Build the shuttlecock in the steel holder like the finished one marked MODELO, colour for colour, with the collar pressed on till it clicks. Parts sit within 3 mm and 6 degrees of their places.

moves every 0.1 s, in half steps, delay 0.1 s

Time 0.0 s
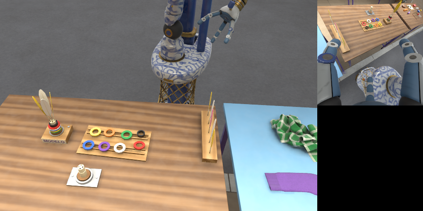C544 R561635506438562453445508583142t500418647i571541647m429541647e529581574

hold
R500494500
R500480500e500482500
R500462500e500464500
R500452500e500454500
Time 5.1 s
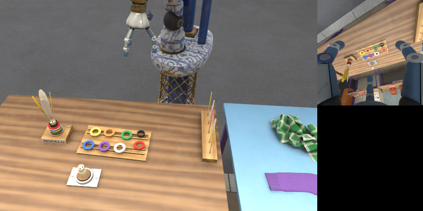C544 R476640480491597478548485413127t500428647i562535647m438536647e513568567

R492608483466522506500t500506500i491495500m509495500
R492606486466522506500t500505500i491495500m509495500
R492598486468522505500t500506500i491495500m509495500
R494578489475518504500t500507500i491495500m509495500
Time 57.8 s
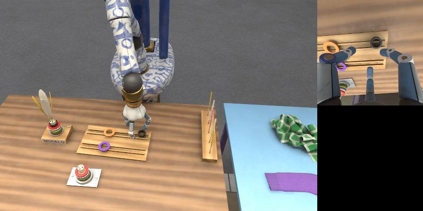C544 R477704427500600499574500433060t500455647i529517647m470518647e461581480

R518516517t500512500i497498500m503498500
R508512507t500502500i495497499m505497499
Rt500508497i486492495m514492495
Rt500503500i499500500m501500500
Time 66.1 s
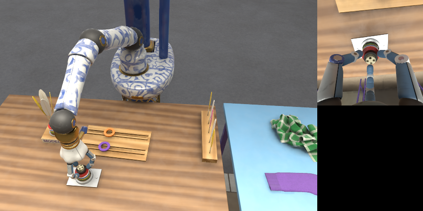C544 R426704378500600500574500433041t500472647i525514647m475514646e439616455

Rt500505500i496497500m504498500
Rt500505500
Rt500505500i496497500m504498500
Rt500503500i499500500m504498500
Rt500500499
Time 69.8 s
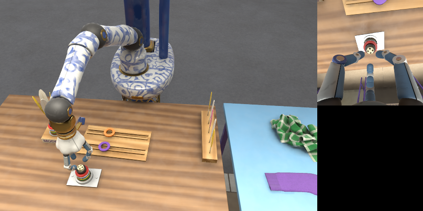C544 R427690378500600499573500432029t500478647i519511647m480512647e440611457

R549412518493520501500t500501499i498499499
R574428524490528500500t500506498i491495497m507496497
R594456530486534498500t500501500i498499500m502499500
R603478534483538498500
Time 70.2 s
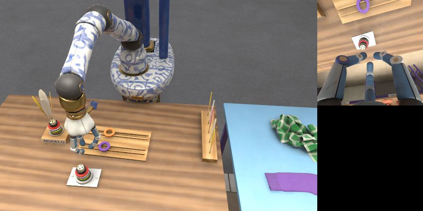C544 R438674382499600493561495421017t500484646i513508646m485508646e446598465

R608490535485538497500
R609490537484538495500
R609492537482540493500t500499500i501500500
R607492536482540493500
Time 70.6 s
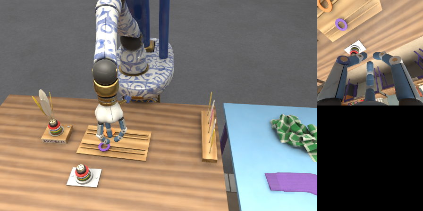C544 R461671389497598481537483409018t500483647i514509647m485508647e457584476

R608492535483540491500
R608492535483538491500
R609494537481538489500
R611494535483538488500
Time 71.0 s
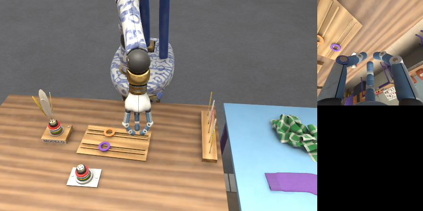C544 R486669397495594468506468405019t500482647i515508647m485509647e471576489

R608496535482538486500
R607496533481538485500
R608496535482538483500
R608496535482536483500
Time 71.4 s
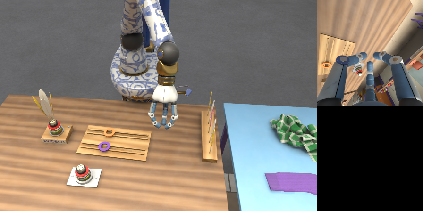C544 R506669402494591458481458411019t500482647i515508647m485509647e478574494

R611498535481536482500
R609500537481536482500
R608498535484532482500
R607498533485526484500
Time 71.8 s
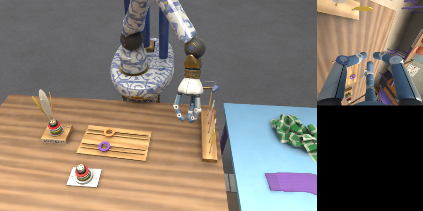C544 R532668410492585447452450428019t500482647i515508647m485509647e491575499

R604500533489518489500
R599506532492512493500
R577510524496506495500e539520492
R552514515498502497500
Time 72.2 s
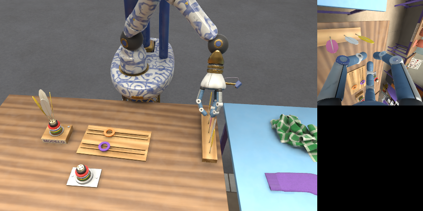C544 R550669416491582443443449436019t500482647i515508647m485509647e500578500

R525514506
R511512504
hold
hold
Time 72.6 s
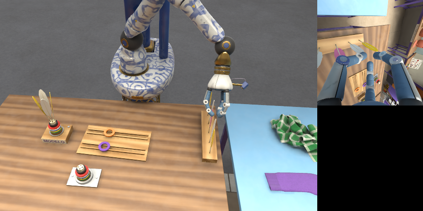C544 R555671417492581442442449436019t500482647i515508647m485509647e504581499

R500500500
hold
R500502500
R501514502501496502500
R502528503502494503500
R502538503502492503500
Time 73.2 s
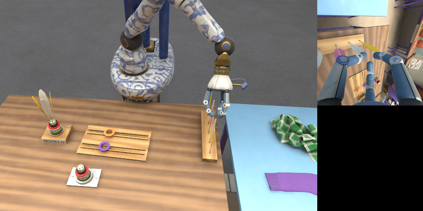C544 R555673418492582443444449435019t500482647i515508647m485509647e505581498

R502542503503494500500
R501536502
R500528500
R500518500
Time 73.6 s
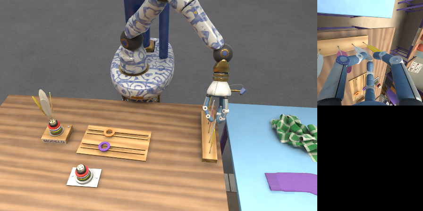C544 R556681418494582444446450432019t500482647i515508647m485509647e508584496

R500510500
hold
R497502500
hold
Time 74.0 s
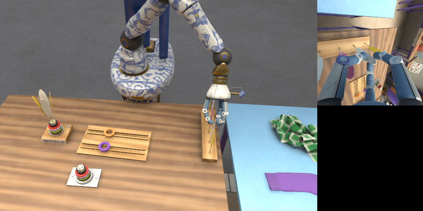C544 R556683418494583444446450432019t500482647i515508647m485509647e508584496

R500500500
Rt500503500i497499500m502499500
Rt500505500i495498500m504498500
hold
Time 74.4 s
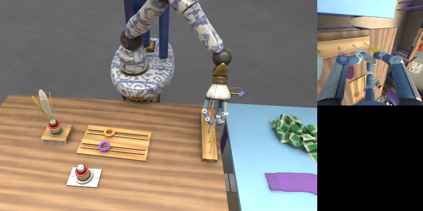C544 R556683418494583444446450432018t500483647i515508647m485508647e508584496

Rt500505500i495497500m505498500
Rt500505500i495497500m505498500
Rt500505500i495497500m504497500
Rt500505500i495497500m505497500
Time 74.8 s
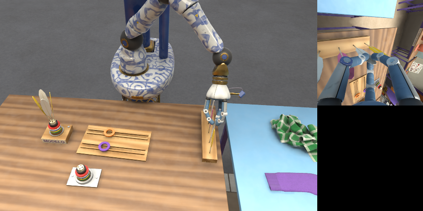C544 R556683418494583444446450432006t500489647i509506647m490506647e508584496

Rt500505500i499499500m500499500
Rt500503498i495497497m505497497
Rt500506495i490494493m510494493
Rt500509493i485491490m515491490
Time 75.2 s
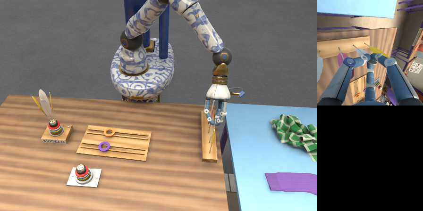C544 R556683418494583444446450432002t500493647i507504648m491506648e508584496

Rt500510494
R500496500
R500486500
R500474500
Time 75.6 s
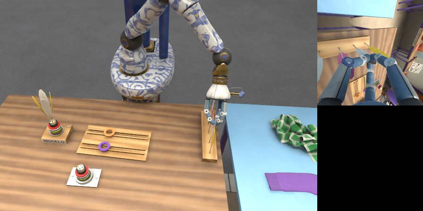C544 R556683418494583444446450432000t500493646i506503646m492504646e508584496

R500464500
R496460498
R473460491
R448460482501502502500
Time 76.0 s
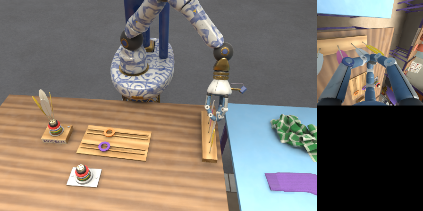C544 R556677418494582444446450432000t500493646i506503646m492504646e505582497

R421470473503510500500
R406482467506518498500
R400488466508526497500
R397488466509532495500
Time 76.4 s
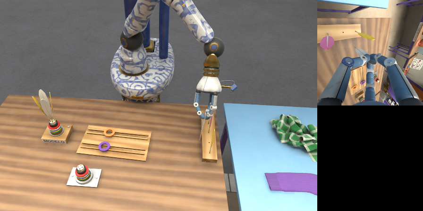C544 R538670412490584447440452436000t500493646i506503646m492504646e495577498

R399488464509538495500
R399488464508542497500
R401488463506542498500
R399488464506542498500
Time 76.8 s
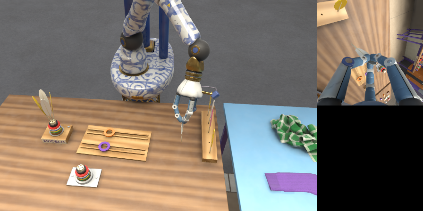C544 R520668406481587455425457450000t500493646i506503646m492504646e491577495

R399488464506542501500
R399490464504544502500
R399490464502544503500
R399488464501542504500
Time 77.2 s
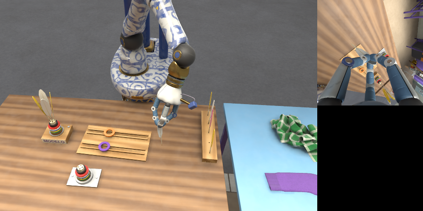C544 R496666398467589468412459477000t500493646i506503646m492504646e488579488

R401488463499542506500
R402488465498542507500
R399488464496542508500
R399488464495540509500
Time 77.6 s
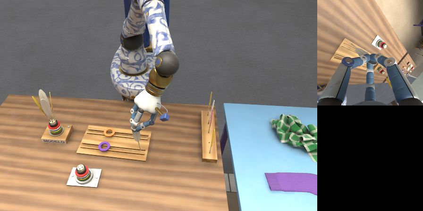C544 R474663391456587479410456505000t500493646i506503646m492504646e487584480

R399490464493540511500
R402490465491540512500
R399490464493534511500
R400490466495528509500e468540452
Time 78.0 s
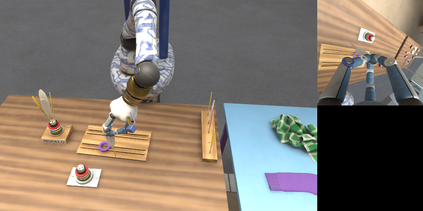C544 R455661385447584488418451529000t500493646i506503646m492504646e485590472

R401488468496520508500
R410490469495512506500
R432496477
R453504486
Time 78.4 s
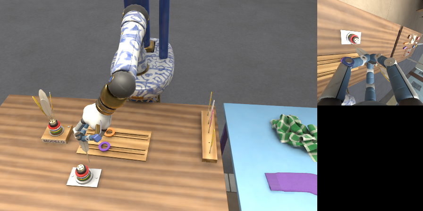C544 R435659378441581495426448543000t500493646i506503646m492504646e478598462

R475506491
R489508496
hold
R500502500
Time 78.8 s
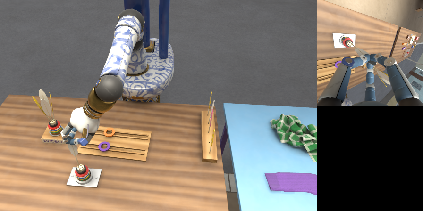C544 R428660376441580494426448543000t500493646i506503646m492504646e475600460

hold
hold
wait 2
R498504501
R498508504
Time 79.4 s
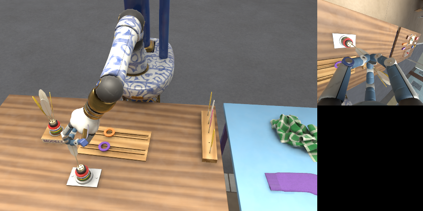C544 R428661376440580494426448543000t500493646i506503646m492504646e475600460

R498510504
R498510504
R497510502
R497510502
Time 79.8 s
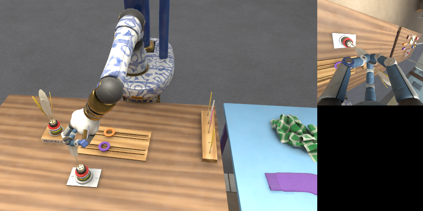C544 R428663377440580494426448543000t500493646i506503646m492504646e475599460

R498510501
R500510500
R500512500
R500512500
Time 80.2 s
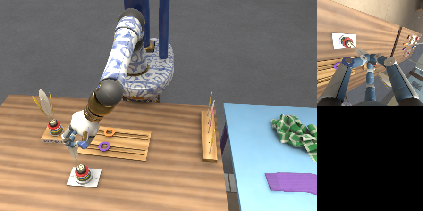C544 R427665377440580494426448543000t500493646i506503646m492504646e476600460

R500508497
R501506494
R499504493
R500504490
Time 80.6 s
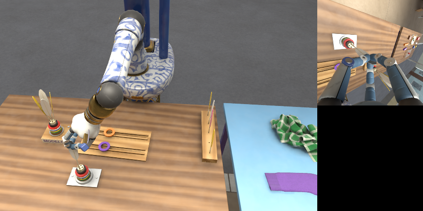C544 R427667376440580494426448543000t500493646i506503646m492504646e476601460

R500502490
R500502487
R499502488
R500504490
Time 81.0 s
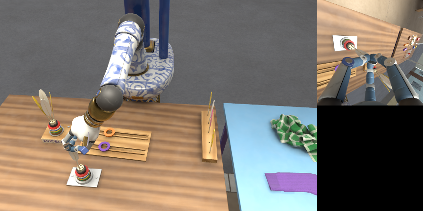C544 R428667374441580494426448543000t500493646i506503646m492504646e475603458

R500502490
R500502490
R500504490
R501506489
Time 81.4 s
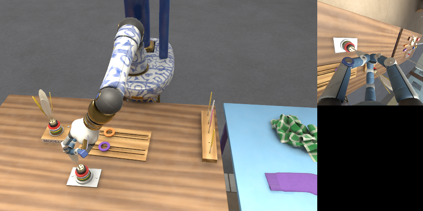C544 R427668372440580494426448543000t500493646i506502646m492504646e475606456

R501504489
R500504490
R499506493
R501506494
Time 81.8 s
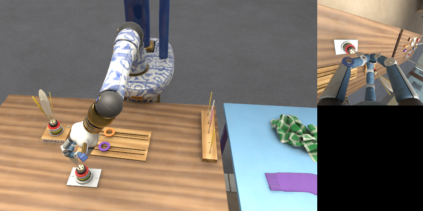C544 R428669370441580494426448543000t500493646i506502646m493505646e474609454

R500508497
R500510500
hold
R500498500
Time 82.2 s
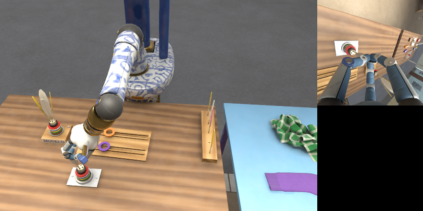C544 R428671369440580494426448543000t500493645i506502646m493505646e474610453

hold
hold
hold
hold
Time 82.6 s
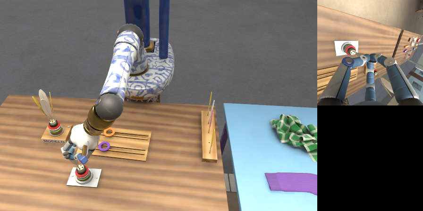C544 R428670369441580494426448543000t500493646i506502646m493505646e474610453

hold
Rt500507497i489495494m509494495
Rt500502499i496498498m503498498
Rt500499500i501500500m499500500
Ri501501500m499501500
Rt500498500i502501500m499501500
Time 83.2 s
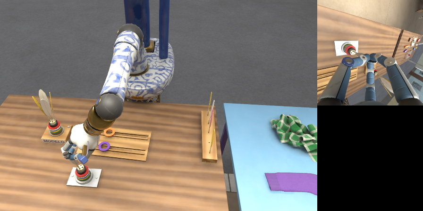C544 R428670369440580494426448543002t500491646i507502647m492506646e474610453

Rt500498499i502501499m498501499
Rt500495500i506504500m495502500
Rt500490500i510507500m490505500
Rm492504501
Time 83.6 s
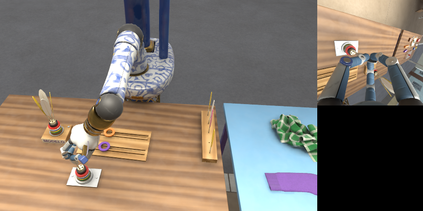C544 R428670369440580494426448543007t500489646i510504646m490507646e474610453

hold
Rt500497500
hold
R500498500i500501500
R500480497
